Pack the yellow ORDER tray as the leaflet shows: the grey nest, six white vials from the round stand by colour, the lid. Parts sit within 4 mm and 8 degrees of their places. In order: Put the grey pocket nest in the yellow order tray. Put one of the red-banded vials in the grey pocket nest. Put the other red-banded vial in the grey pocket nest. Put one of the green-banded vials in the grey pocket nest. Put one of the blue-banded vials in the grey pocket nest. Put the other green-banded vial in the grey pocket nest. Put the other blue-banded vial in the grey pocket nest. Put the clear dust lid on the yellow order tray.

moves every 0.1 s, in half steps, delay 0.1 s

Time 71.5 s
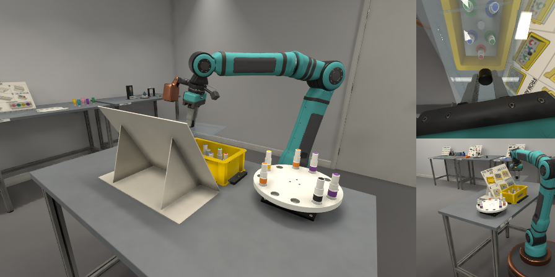C518 R480552450480598508462500408026

R548564576
R529568548
R512550523
R505528509
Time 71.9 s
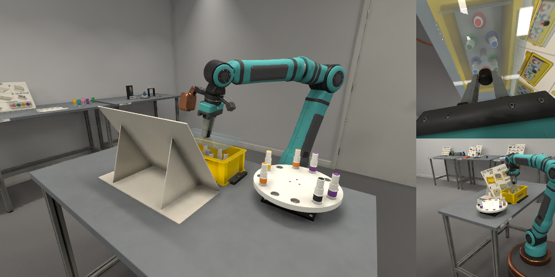C518 R494563442482598511451500413026

hold
hold
hold
hold
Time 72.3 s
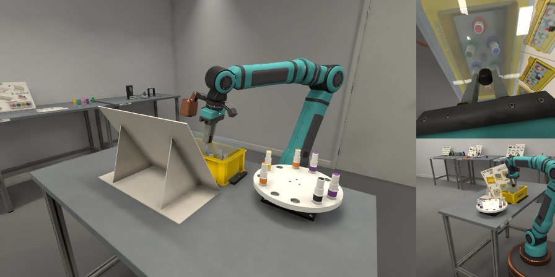C518 R495565441482598510451500413026

hold
hold
R497498499
hold
hold
R498498501
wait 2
R498510501500502500500
R498522501
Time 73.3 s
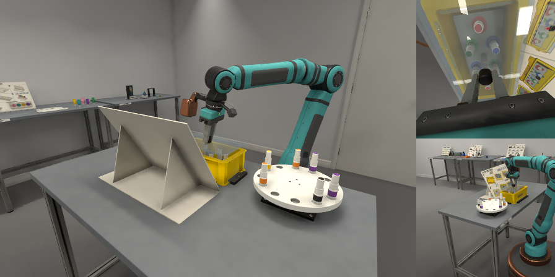C518 R495565441482598510451500413026

R498532501
R498530501
R498520501
hold
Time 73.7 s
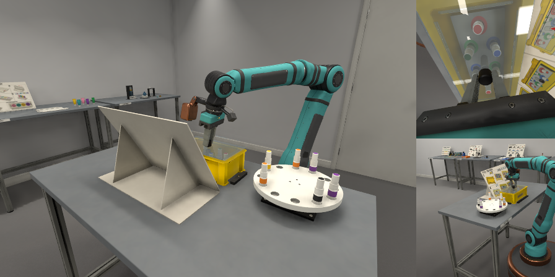C518 R495570441482598510450500413026

hold
hold
R498502501500500500533
hold
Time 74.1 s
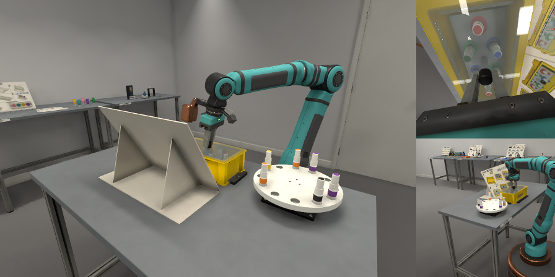C518 R495571442482598510450500413028

hold
hold
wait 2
R500486500
R500464500
